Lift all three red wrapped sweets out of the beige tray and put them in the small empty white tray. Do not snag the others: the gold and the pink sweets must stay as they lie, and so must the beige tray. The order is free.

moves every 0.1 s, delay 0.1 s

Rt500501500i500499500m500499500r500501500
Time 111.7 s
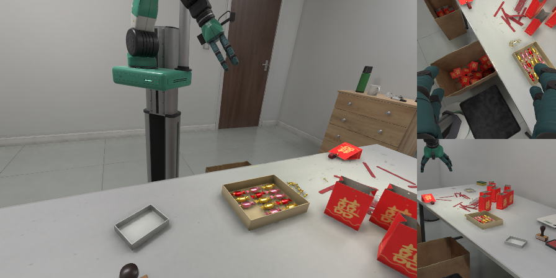C523 R520508437558581494494496400126t518426647i518574647m482574647r482426647e446405481

R502504496500502500500t500512500i500488500m500488500r500512500
R505511490501504500500
R509519483502507501500t500510499i500490499m500490499r500510499
R511524477502509501500t500506499i500490499m500490499r500510499
R512525475501510501500t500506500i500489500m500489500r500511500
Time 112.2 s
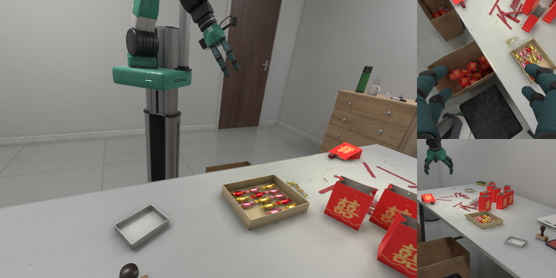C523 R522513432557582491487498401105t518439646i518560647m482560647r482440647e449407477

R512525474500511500500t500506500i500488500m500488500r500512500
R513524474500511500500t500506500i500488500m500488500r500512500
R513524474500511501500t500507500i500488500m500488500r500512500
R513524474500511501500t500508500i500488500m500488500r500512500
R513524474499512501500t500509500i500488500m500488500r500512500
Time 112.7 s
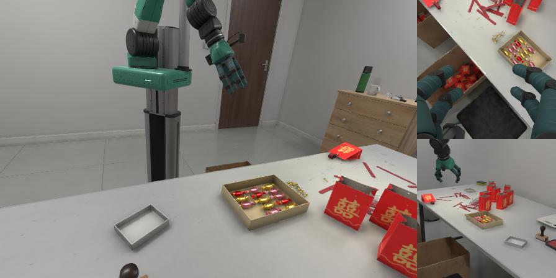C523 R527525419554582482470499405077t518450646i518542647m482542647r482458647e459415467

R513525474499512501500t500509500i500488500m500488500r500512500
R514524474499512502500t500509500i500488500m500488500r500512500
R514524474499512502500t500512500i500488500m500488500r500512500
R513523474499512501500t500512500i500488500m500488500r500512500
R513524474499512501500t500512500i500495500m500495500r500505500
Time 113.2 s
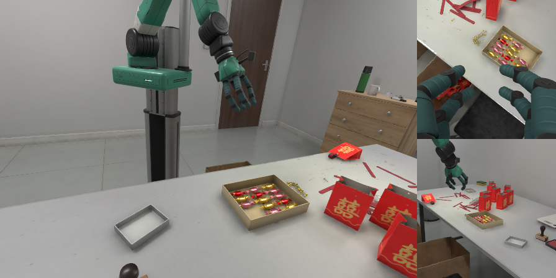C523 R533538406547584471452497412043t518466647i518524647m482524647r482476647e470425458

R513524473499512501500t500512500i500495500m500495500r500505500
R513525474499512502500t500506500i500498500m500498500r500502500
R513525474499512501500t500506498i500487496m500487496r500513496
R513525474500512501500t500504500i500499500m500499500r500501500
R513525474500512501500t500508498i500490497m500490497r500510497
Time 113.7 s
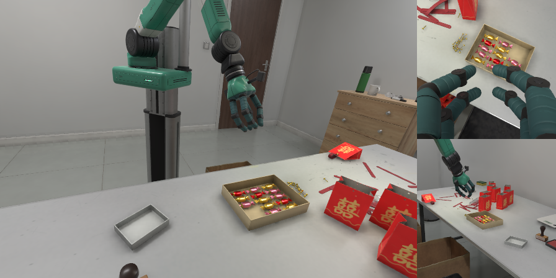C523 R538550393538584463435496424018t518480646i518513645m482513645r482487645e479438451

R512527475501512501500t500514495i500483492m500483492r500517492
R512527476502512500500t500500501i500505501m500505501r500495501
R512529476502511500500t500495503
R511529477502510500500m500511504r500489504
R509531480502510500500
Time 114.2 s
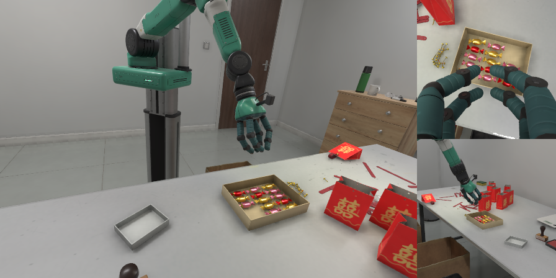C523 R543564382530586458422496438015t518484646i518515645m482515646r482485646e486453445

R508530482503509499500
R506527485502508499500
R505522489502506499500
R503515494501504499500
R501508497
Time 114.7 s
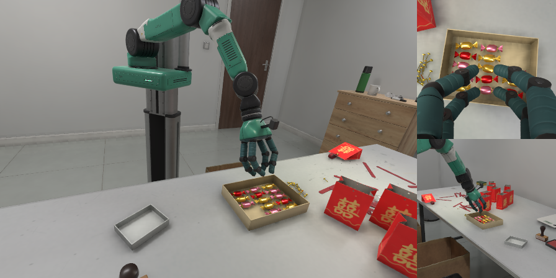C523 R546577375525587458414500449019t518482647i518518646m482518647r482482647e490470440

R500502499
hold
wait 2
R500501499
R503507495
R506514490
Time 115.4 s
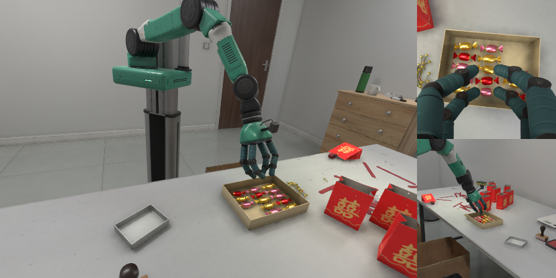C523 R546578374525587458414500449019t518482647i518518646m482518647r482482647e491472439

R506521490
R504524494500499500500
R502521498
R501517499
R501512499
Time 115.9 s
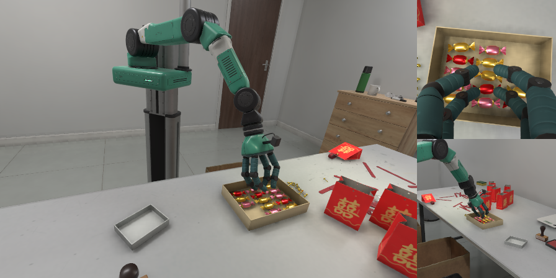C523 R548587371525587458414500449019t518482647i518518646m482518647r482482647e492483437

R500509500
R500505500
hold
hold
hold
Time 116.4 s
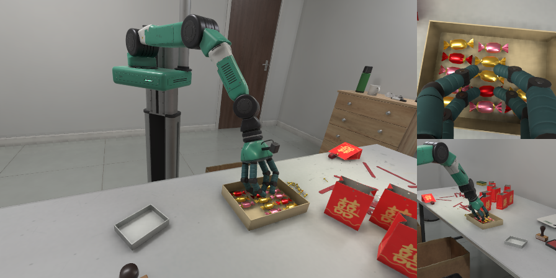C523 R548591371525587458414500449019t518482647i518518646m482518647r482482647e492486437

Rt500506500i500496501m500495500r500505500
hold
Rt500506500i500495500m500495500r500505500
Rt500506500i500494500m500495500r500505500
Rt500506500i500494500m500494500r500505500
Rt500506500i500494500m500499500r500501500
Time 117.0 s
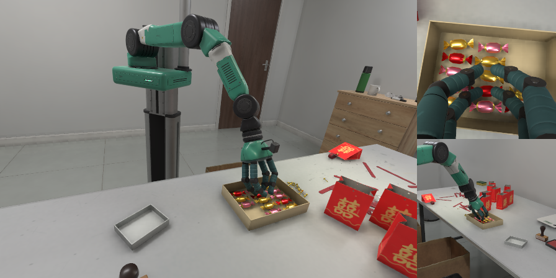C523 R548591371525587458414500449007t518490647i518513647m482513647r482487647e492486437

Ri500494500
Rt500502498i500496498m500493497r500507497
Rt500503498i500495497m500491497r500508497
hold
hold
R500490500
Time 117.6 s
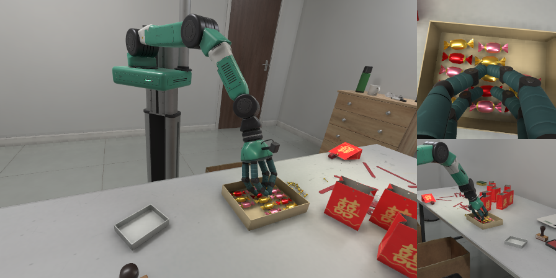C523 R548591371525587458414500449000t518495646i518507646m482513647r482487647e492486437

R500479500
R496464497500503500500
R489460494500506500500
R475464486499510500500
R461475480499514500500
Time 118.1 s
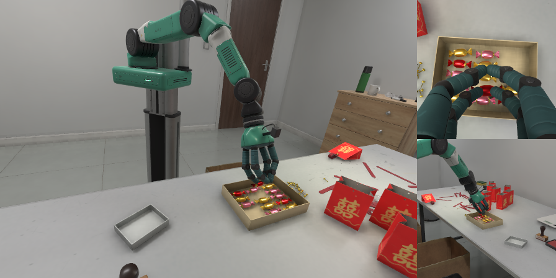C523 R545578369523587457412500453000t518495646i518508646m482513648r482487647e491476438

R451486475500517500500
R449492473500518500500
R448496473499519501500
R448498473499520501500
R449499473499520500500t500502499
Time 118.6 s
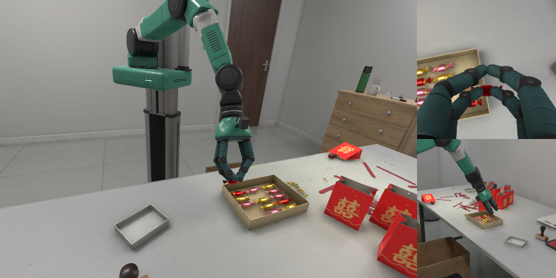C523 R521572358510587451402500480000t518495646i518508646m482513648r482487647e481467433

R449499473499520500500
R447500473499521500500
R447501473499521500500
R448502473499520500500i500497498
R448503473499520501500
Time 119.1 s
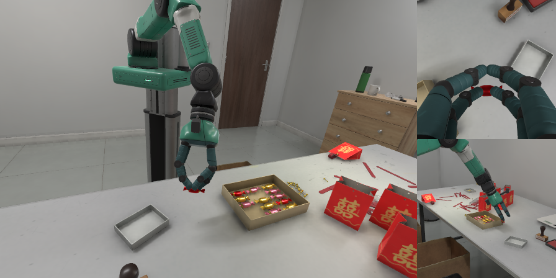C523 R495572345493586449401500514000t518495646i518507646m482513648r482487647e472467426

R448507474499520501500
R450511475499519501500
R454516477499517500500
R461520480500514500500
R472522486500511500500
